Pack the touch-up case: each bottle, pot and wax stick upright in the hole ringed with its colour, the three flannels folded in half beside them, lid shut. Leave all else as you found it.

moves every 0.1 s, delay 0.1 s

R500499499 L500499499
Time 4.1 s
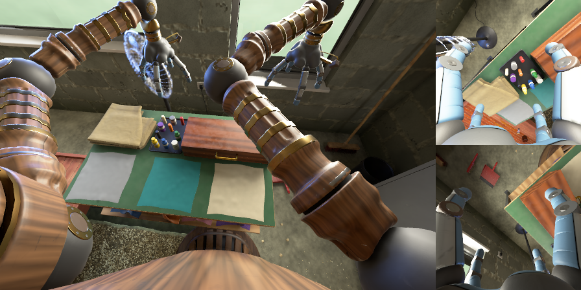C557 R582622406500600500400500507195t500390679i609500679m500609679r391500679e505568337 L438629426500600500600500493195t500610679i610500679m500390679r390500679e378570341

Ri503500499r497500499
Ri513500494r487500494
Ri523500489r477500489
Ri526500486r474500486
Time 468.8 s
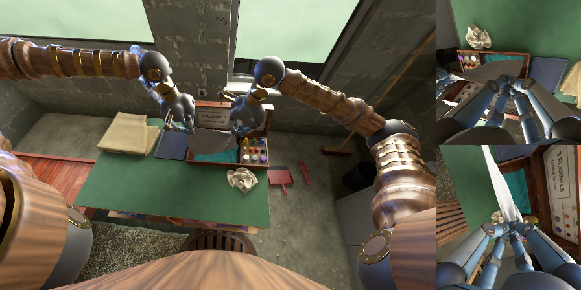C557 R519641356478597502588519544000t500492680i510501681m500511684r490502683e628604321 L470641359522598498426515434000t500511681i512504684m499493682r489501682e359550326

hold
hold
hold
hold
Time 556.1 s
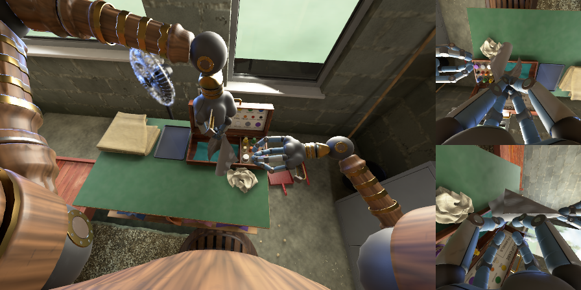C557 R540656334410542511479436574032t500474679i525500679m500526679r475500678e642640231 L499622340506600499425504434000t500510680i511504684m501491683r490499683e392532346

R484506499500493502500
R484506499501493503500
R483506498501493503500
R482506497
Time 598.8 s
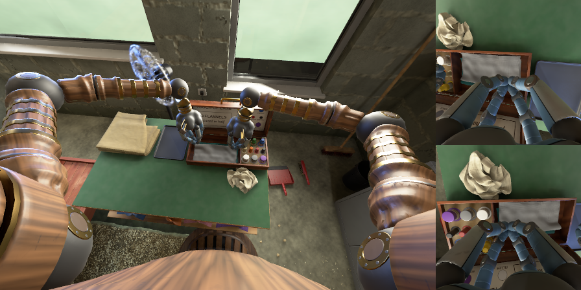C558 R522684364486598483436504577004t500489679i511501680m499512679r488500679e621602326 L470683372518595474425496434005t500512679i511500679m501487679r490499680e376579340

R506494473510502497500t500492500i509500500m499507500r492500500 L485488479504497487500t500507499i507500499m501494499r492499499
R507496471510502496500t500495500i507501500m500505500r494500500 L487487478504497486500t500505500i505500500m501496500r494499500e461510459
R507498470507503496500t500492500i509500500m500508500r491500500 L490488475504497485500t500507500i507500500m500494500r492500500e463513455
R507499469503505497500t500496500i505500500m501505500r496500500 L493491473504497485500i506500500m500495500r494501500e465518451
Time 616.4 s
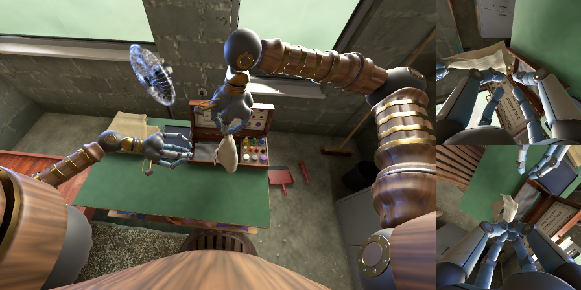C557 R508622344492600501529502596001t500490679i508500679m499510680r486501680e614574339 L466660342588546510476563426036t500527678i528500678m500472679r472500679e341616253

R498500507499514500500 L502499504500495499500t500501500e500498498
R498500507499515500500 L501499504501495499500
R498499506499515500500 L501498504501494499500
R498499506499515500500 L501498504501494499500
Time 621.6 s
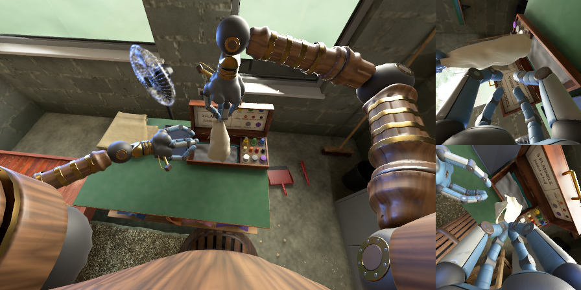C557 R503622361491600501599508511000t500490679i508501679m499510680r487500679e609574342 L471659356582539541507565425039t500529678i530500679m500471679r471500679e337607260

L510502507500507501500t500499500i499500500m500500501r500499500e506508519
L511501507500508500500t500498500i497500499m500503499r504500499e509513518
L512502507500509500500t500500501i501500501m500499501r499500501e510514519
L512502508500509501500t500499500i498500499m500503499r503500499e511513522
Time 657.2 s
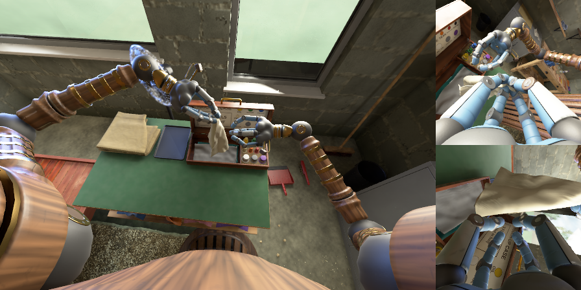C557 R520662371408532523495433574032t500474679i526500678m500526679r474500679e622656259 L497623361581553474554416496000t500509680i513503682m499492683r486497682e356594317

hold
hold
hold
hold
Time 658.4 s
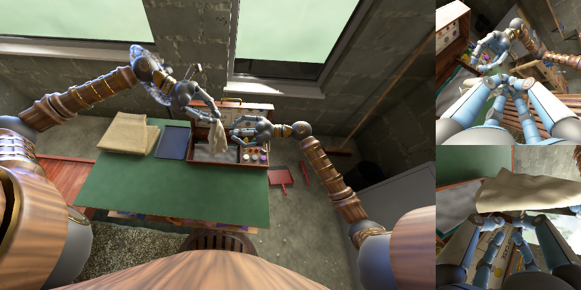C557 R520662371408532523495433574032t500474679i526500678m500526679r474500679e622656259 L497623361581553473554416496000t500509680i513503681m499492683r486497682e356595317

hold
hold
hold
hold
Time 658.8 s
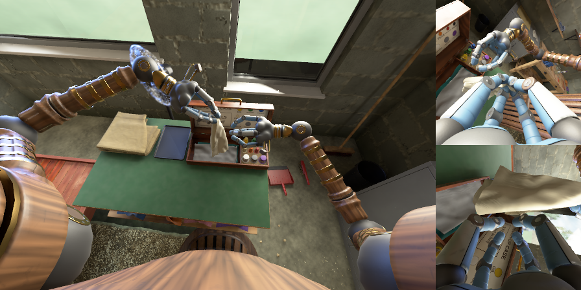C557 R520662371408532523495433574032t500474679i526500678m500526679r474500679e622656259 L497623361581553473554416496000t500509680i513503681m499492683r486497682e356595317

hold
hold
hold
hold
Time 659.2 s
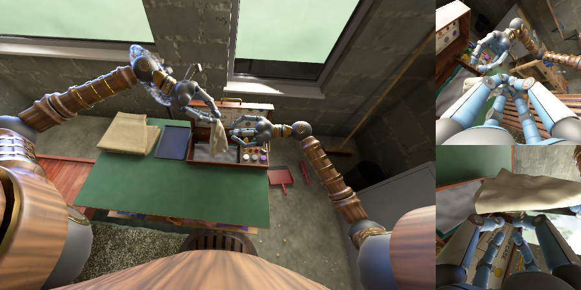C557 R520662371408532523495433574032t500474679i526500678m500526679r474500679e622656259 L497623361581553473554416496000t500509680i513503682m499492683r486497682e356595317

hold
hold
hold
hold
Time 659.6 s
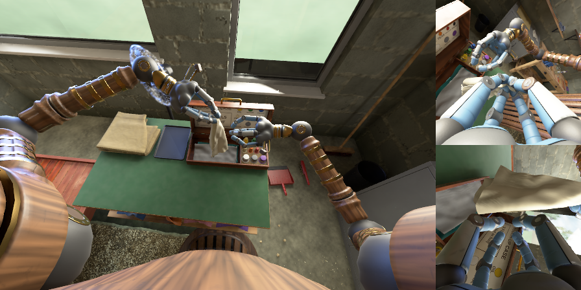C557 R520662371408532523495433574032t500474679i526500678m500526679r474500679e622656259 L497623361581553473554416496000t500509680i513503681m499492683r486497682e356595317

hold
hold
hold
hold
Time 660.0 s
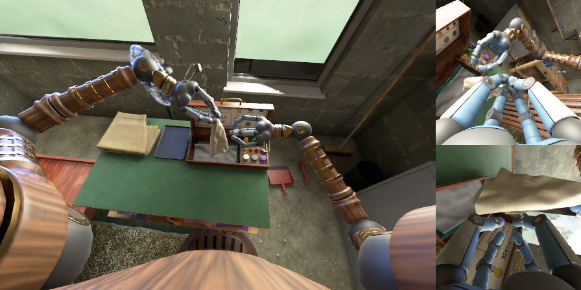C557 R520662371408532523495433574032t500474679i526500678m500526679r474500679e622656259 L497623361581553473554416496000t500509680i513503681m499492683r486497682e356595317

hold
hold
hold
hold
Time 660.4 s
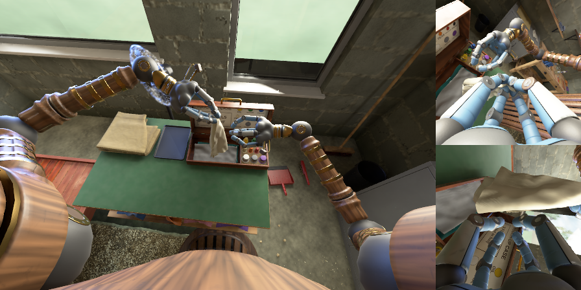C557 R520662371408532523495433574032t500474679i526500678m500526679r474500679e622656259 L497623361581553473554416496000t500509680i513503682m499492683r486497682e356595317

hold
hold
hold
hold
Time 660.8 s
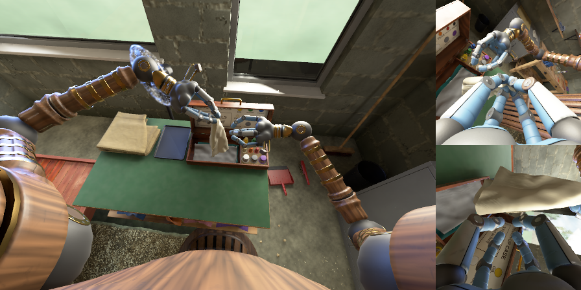C557 R520662371408532523495433574032t500474679i526500678m500526679r474500679e622656259 L497623361581553473554416496000t500509680i513503681m499492683r486497682e356595317

hold
hold
hold
hold
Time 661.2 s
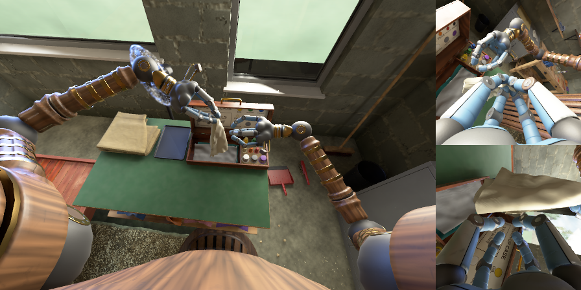C557 R520662371408532523495433574032t500474679i526500678m500526679r474500679e622656259 L497623361581553473554416496000t500509680i513503682m499492683r486497682e356595317

hold
hold
hold
hold
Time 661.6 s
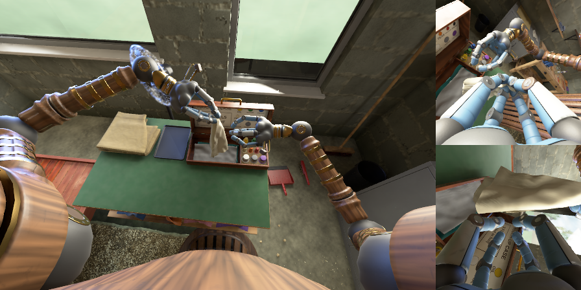C557 R520662371408532523495433574032t500474679i526500678m500526679r474500679e622656259 L497623361581553473554416496000t500509680i513503681m499492683r486497682e356595317

hold
hold
hold
hold
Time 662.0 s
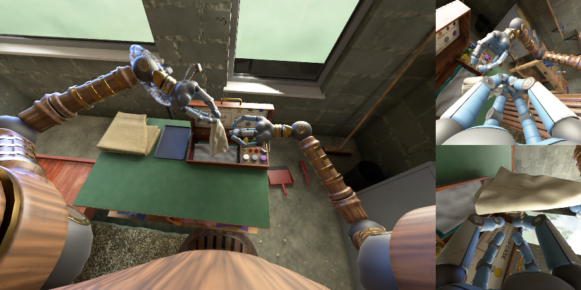C557 R520662371408532523495433574032t500474679i526500678m500526679r474500679e622656259 L497623361581553473554416496000t500509680i513503681m499492683r486497682e356595317

hold
hold
hold
hold
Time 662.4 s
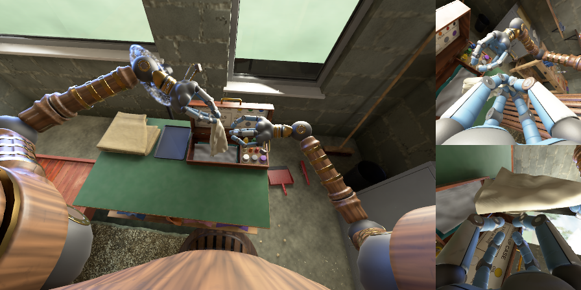C557 R520662371408532523495433574032t500474679i526500678m500526679r474500679e622656259 L497623361581553473554416496000t500509680i513503682m499492683r486497682e356595317

hold
hold
hold
hold
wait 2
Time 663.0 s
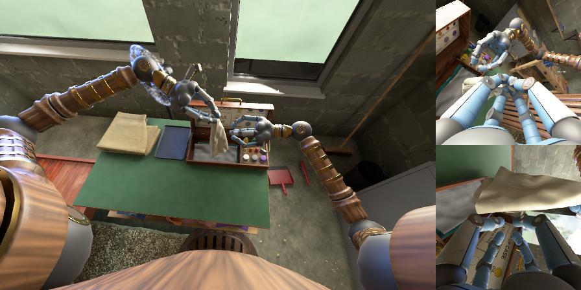C557 R520662371408532523495433574032t500474679i526500678m500526679r474500679e622656259 L497623361581553473554416496000t500509680i513503681m499492683r486497682e356595317

hold
hold
hold
hold
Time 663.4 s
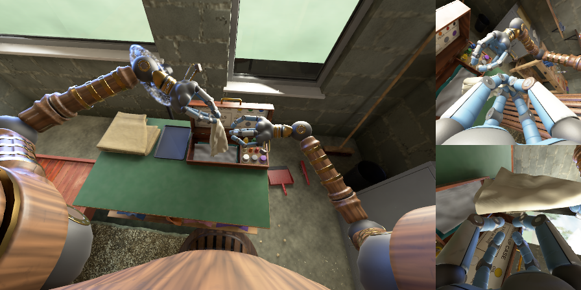C557 R520662371408532523495433574032t500474679i526500678m500526679r474500679e622656259 L497623361581553473554416496000t500509680i513503681m499492683r486497682e356595317

hold
L499499499500501499500
R498500498 L499499499500503499500
L499500500500505500500
L500500500500507500500
R498499499 L501500500500509500500e511497514
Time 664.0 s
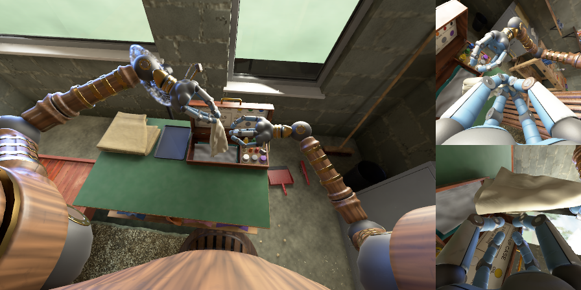C557 R520662371408532523495433574032t500474679i526500678m500526679r474500679e622656258 L496623361580552470553415494000t500509680i513503682m499492683r486497682e358596319

R498500498500499501500 L500500500500510500500
R498500497 L500499500500511500500
R498500498501500501500 L500499501500512500500
R497500498 L500499501500512500500
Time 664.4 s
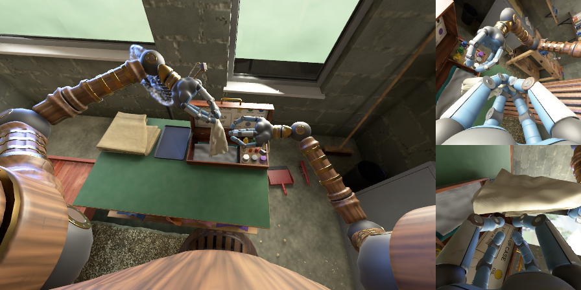C557 R519663370408532523495433574032t500474679i526500678m500526679r474500679e621657258 L497623361574552458551415486000t500509680i513503682m499492683r486497682e363595325

L501500500500512500500
R497499498 L501500500500512500500m501543469
L500500501500512500500
R498500497500500501500 L500499501500512500500
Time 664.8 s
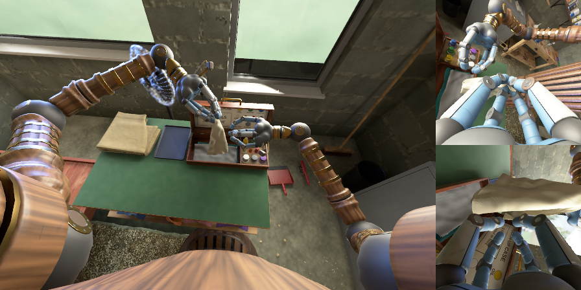C557 R518663370408531523496433574032t500474679i526500678m500526679r474500679e620657257 L497623361565552445548415477000t500510680i513503682m499492683r486497682e371594332

R497500497 L500499500500511501500
L500500499500509501500
R498500498 L500500499500507500500
R498500498 L500499499500506500500
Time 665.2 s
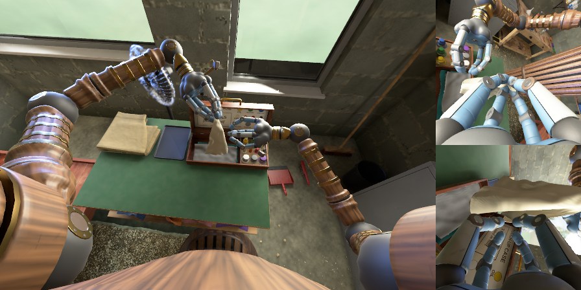C557 R518663369407530523497433574032t500474679i526500678m500526679r474500679e619658257 L497623361555552435544415470000t500510680i513503682m499492683r486497682e379593339

L499499499500504500500e508495507
hold
hold
hold
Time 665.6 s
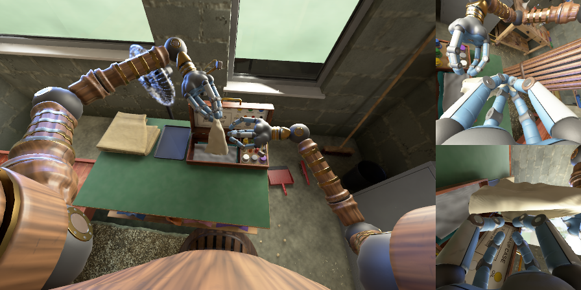C557 R517663369407530523497433574032t500474679i526500678m500526679r474500679e619658257 L497623361551552432542415467000t500510680i513503682m499492683r486497682e382591341

hold
L499500499
hold
hold
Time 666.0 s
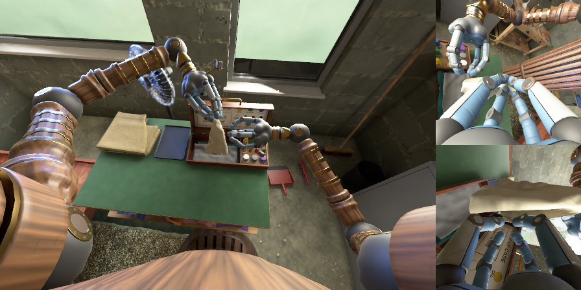C557 R517663369407530523497433574032t500474679i526500678m500526679r474500679e619658257 L497623361551552432542415467000t500510680i513503682m499492683r486497682e382591341

hold
hold
hold
hold
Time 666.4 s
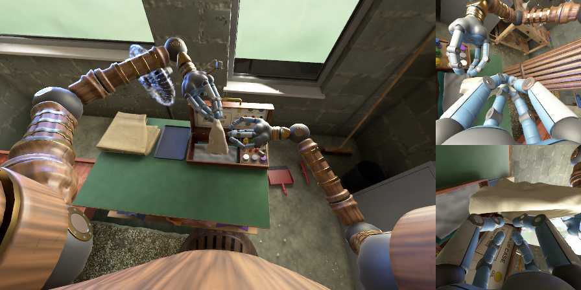C557 R517663369407530523497433574032t500474679i526500678m500526679r474500679e619658257 L497623361551552432542415467000t500510680i513503682m499492683r486497682e382591341

hold
hold
hold
hold
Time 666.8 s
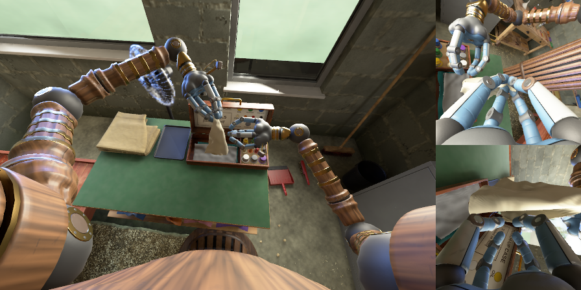C557 R517663369407530523497433574032t500474679i526500678m500526679r474500679e619658257 L497623361551552432542415467000t500510680i513503682m499492683r486497682e382591341

hold
hold
hold
hold
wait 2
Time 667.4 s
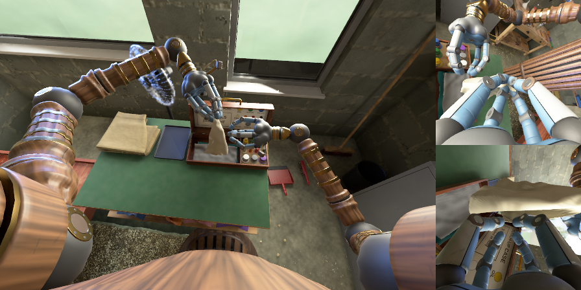C557 R517663369407530523497433574032t500474679i526500678m500526679r474500679e619658257 L497623361551552432542415467000t500510680i513503682m499492683r486497682e382591341

hold
hold
hold
R495500500
R491501501
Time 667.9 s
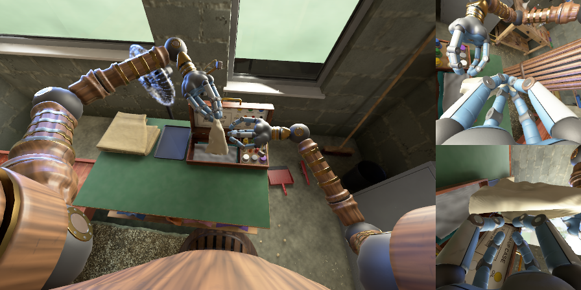C557 R517663369407530523497433574032t500474679i526500678m500526679r474500679e619658257 L497623361551552432542415467000t500510680i513503682m499492683r486497682e382591341

R488502501
R487503501
R487503502
R487503502
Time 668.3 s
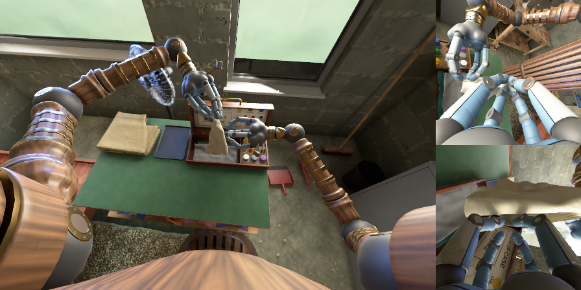C557 R512664370407530523497433574032t500474679i526500678m500526679r474500679e617659259 L497623361551552432542415467000t500510680i513503682m499492683r486497682e382591341

R487503502
R487503502
R488502502
R491501501
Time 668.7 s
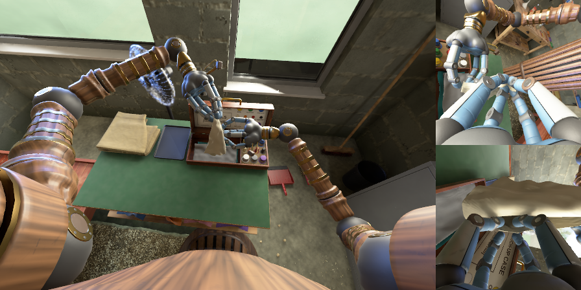C557 R507666372407530523496433574032t500474679i526500678m500526679r474500679e615660261 L497623361551552432542415467000t500510680i513503682m499492683r486497682e382591341

R495500500
hold
hold
hold
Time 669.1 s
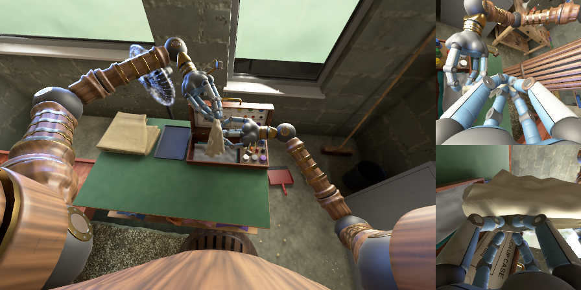C557 R506666372407530523496433574032t500474679i526500678m500526679r474500679e614660262 L497623361551552432542415467000t500510680i513503682m499492683r486497682e382591341

hold
hold
hold
hold
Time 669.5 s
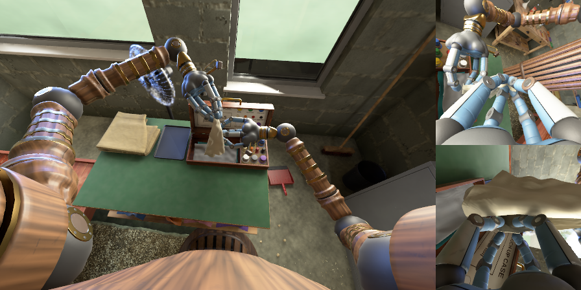C557 R506666372407530523497433574032t500474679i526500678m500526679r474500679e614660262 L497623361551552432542415467000t500510680i513503682m499492683r486497682e382591341

hold
hold
hold
hold
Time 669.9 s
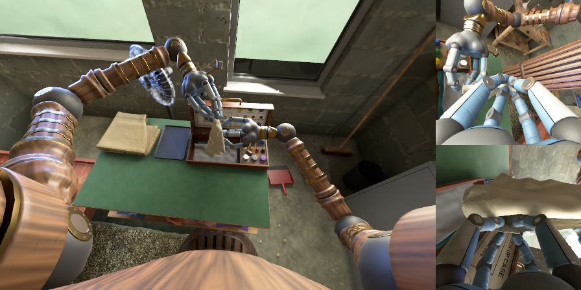C557 R506666372407530523497433574032t500474679i526500678m500526679r474500679e614660262 L497623361551552432542415467000t500510680i513503682m499492683r486497682e382591341

hold
hold
R496500500t500501500i499500500m500499500r501500500
R493501500t500506497i494500497m500493497r507500497
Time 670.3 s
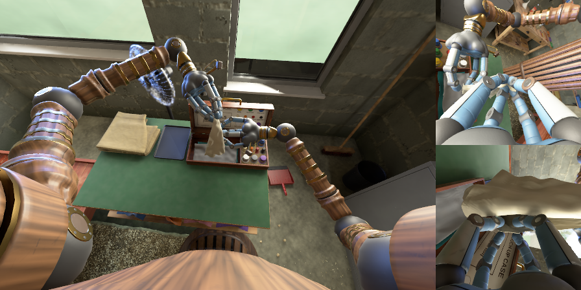C557 R505666372407530523497433574032t500474679i526500678m500526679r474500679e614660262 L497623361551552432542415467000t500510680i513503682m499492683r486497682e382591341

Rt500503500i499500500m500498500r502500500
Rt500504501i497500501m500496501r504500501
R499499499
Rt500505500i497500500m500496500r504500500
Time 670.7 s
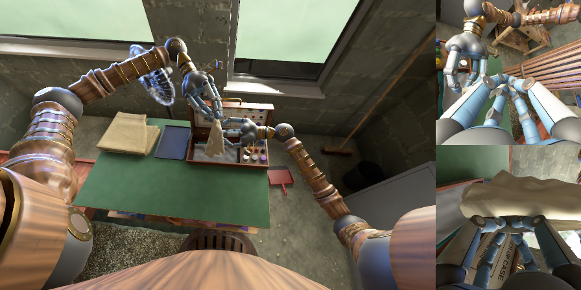C557 R504666372407530523496433574024t500478679i523500679m500523679r478500679e613661263 L497623361551552432542415467000t500510680i513503682m499492683r486497682e382591341

Rt500506500i495500500m500494500r506500500
Rt500506500i495500500m500494500
Rt500506500i495500500m500495500r505500500
Rt500506500i495500500m500494500r506500500
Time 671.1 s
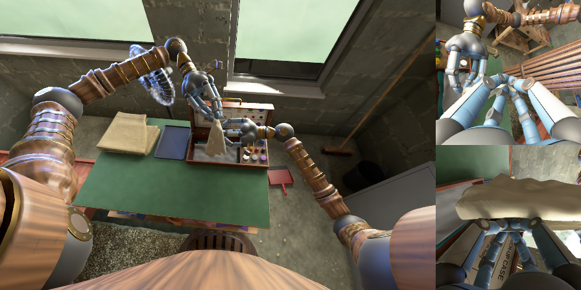C557 R504666372407530523497433574012t500485679i518500679m500517680r483500679e613661263 L497623361551552432542415467000t500510680i513503682m499492683r486497682e382591341

Rt500506500i495500500m500494500r506500500
Rt500507499i495500500m500494499r506500499
Rt500508499i494500500m500493499r508499499
Rt500509499i493500499m500491500r504499498
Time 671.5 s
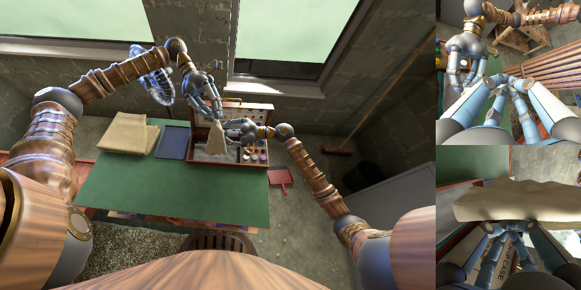C557 R504666372407530523497433574003t500489681i514500680m499512680r486502681e613661263 L497623361551552432542415467000t500510680i513503682m499492683r486497682e382591341

Ri492500499
Rt500504497i489500500m501490498
Ri488501498m501494496
Rt500513494i484502490m501483491r515497492
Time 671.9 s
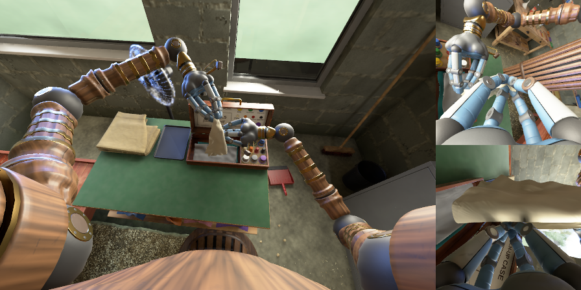C557 R504666372407530523497433574000t500491682i514499685m499511684r485502681e613661263 L497623361551552432542415467000t500510680i513503682m499492683r486497682e382591341

Rt500524488i470501477m501470481r528498483
Rt500532481i460501466m502458471r539499472
Rt500532480m502457469r540497471
hold
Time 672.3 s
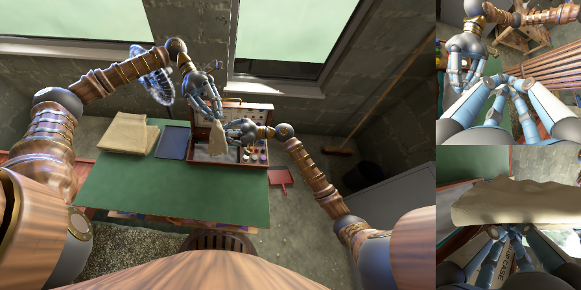C557 R504666372407530523497433574000t500493682i512500682m498510683r486503681e613661263 L497623361551552432542415467000t500510680i513503682m499492683r486497682e382591341

hold
Rm502456469
hold
hold
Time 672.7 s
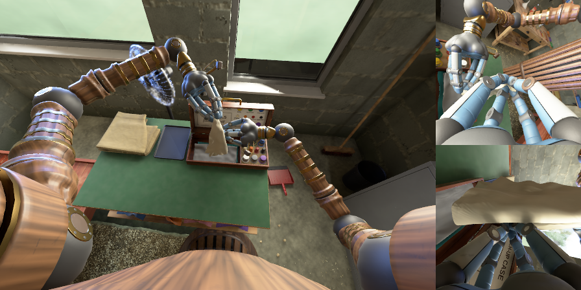C557 R504666372407530523497433574000t500493682i512500682m498510683r486503681e613661263 L497623361551552432542415467000t500510680i513503682m499492683r486497682e382591341

hold
hold
hold
hold
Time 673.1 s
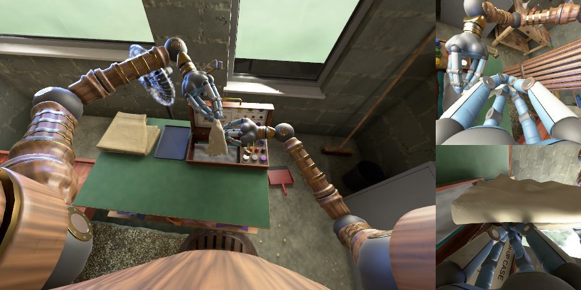C557 R504666372407530523497433574000t500493682i512500682m498510683r486502681e613661263 L497623361551552432542415467000t500510680i513503682m499492683r486497682e382591341

hold
hold
hold
hold
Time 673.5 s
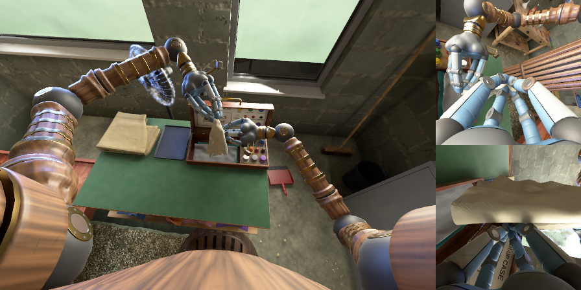C557 R504666372407530523497433574000t500493682i512500682m498510683r486502681e613661263 L497623361551552432542415467000t500510680i513503682m499492683r486497682e382591341

hold
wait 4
R499500499500497501500t500528483i464500473m502461473r535498475
R499500500500495501500t500511492i483500486m502484489r517498487
R499500500500493500500t500489496i505500495m502506495r494497497
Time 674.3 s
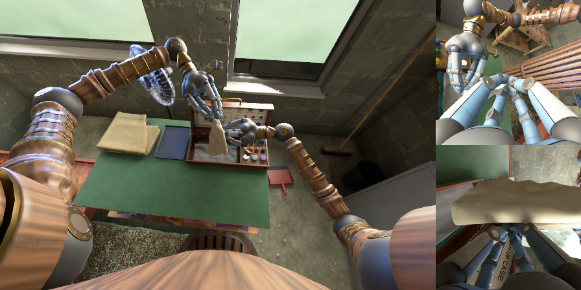C557 R504666373407529521496433574000t500493682i512500682m498510683r486503681e613660264 L497623361551552432542415467000t500510680i513503682m499492683r486497682e382591341

R499499500501491499500t500487496i514500498m502516497r486497500
R499500500501490500500t500481498i515501498m503521499r487497499e506488525
R499500500500490500500t500486499m501517499
R499499501500491500500t500493500i505500500m500506499r497500499
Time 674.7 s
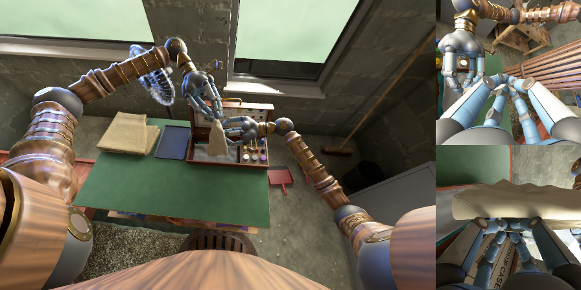C557 R504666372405529509486432572021t500480678i522500678m500521679r476500679e615657272 L497623361551552432542415467000t500510680i513503682m499492683r486497682e382591341

R499499500500491500500t500499501i500500501m500499500
R499499500500492500500t500501501r501501501
R499499500500494500500
hold
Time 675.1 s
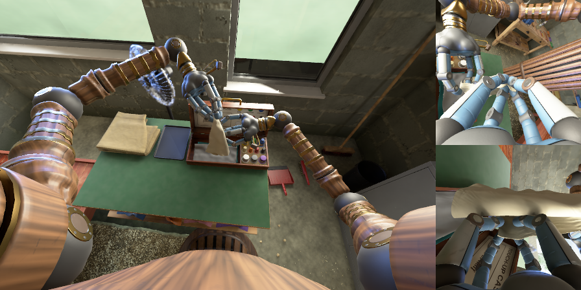C557 R504666373404529496477432570034t500473679i526500679m500527679r473500678e616653281 L497623361551552432542415467000t500510680i513503682m499492683r486497682e382591341

Rr501500500
hold
hold
hold
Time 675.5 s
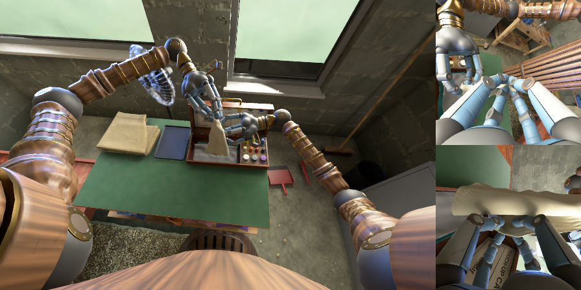C557 R504666373405529494475432569032t500474679i526500679m500526679r474500679e616652283 L497623361551552432542415467000t500510680i513503682m499492683r486497682e382591341

hold
hold
hold
hold
